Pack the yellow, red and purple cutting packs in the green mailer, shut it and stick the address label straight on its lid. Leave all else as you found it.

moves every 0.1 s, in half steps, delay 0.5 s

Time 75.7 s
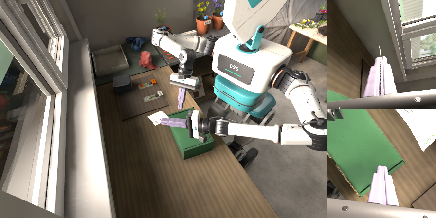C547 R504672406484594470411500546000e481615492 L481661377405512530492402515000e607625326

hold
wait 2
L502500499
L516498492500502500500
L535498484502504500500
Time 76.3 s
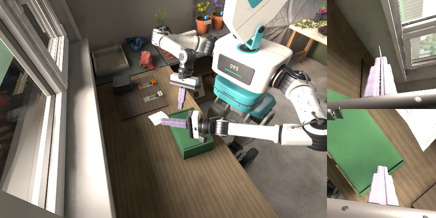C547 R504672405485594470411500546000e481616493 L481661377405512530492402515000e607625326

L556498481502508500500
L569500479502510500500
L565504485501510502500
L557506493501508502500
L552508496502506500500
L555510503500506500500
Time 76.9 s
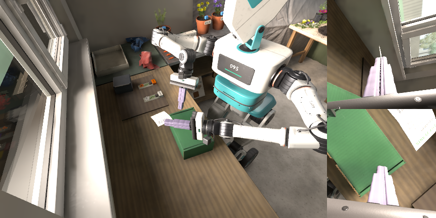C547 R504672405485594470411500546000e481616492 L486661375406512532492401515000e613628325

R500500502 L565520513501508502500
R499500504 L567530522503510503500
L550544516501508502500
R500500502 L527548507501506502500
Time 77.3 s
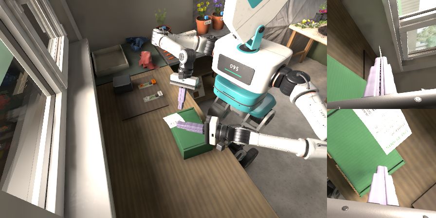C547 R504672405485594470411500545000e481616493 L500662372408511538494401514000e631645323

L511546497
L504540491
L502534490
L502526492
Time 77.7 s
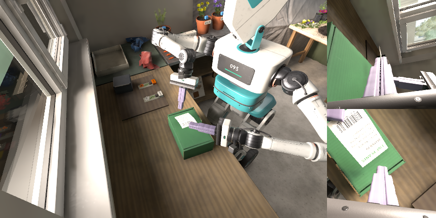C547 R504672406485594470411500546000e481616493 L514668374410510543495401514000e646659328

L501514496
hold
hold
R507504479
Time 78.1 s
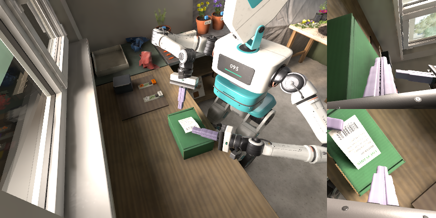C547 R504672406485594470411500546000e481616493 L517677373411509545496401513000e651669333

R515510456
R521518437
R521522431498502501500
R516534450
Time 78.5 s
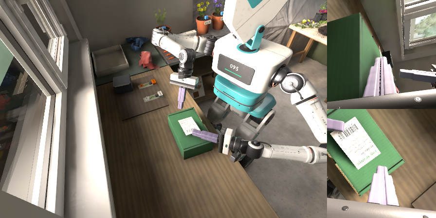C547 R504672406484594470411500546000e481616493 L517680373411509545496401513000e652672334

R508544473498500500500
R503538488
R501528496
R502516500
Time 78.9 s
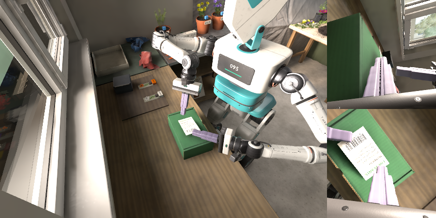C547 R507675396484594470411500546000e482616484 L517680373411509545496401513000e652672334

L500500500500500498516
L500498500
L500494500
L500494498500500500500
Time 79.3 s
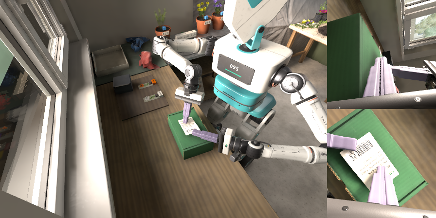C547 R509683390484594470411500546000e483619476 L517680373411509545496401513000e652672334

L500498498
hold
hold
hold
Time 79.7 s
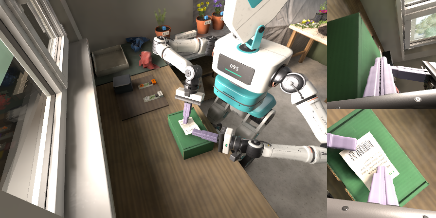C547 R509683390484594469411500546000e482620476 L517680373411510545496401513000e651671334

hold
L512500495
L523498489
L528496484
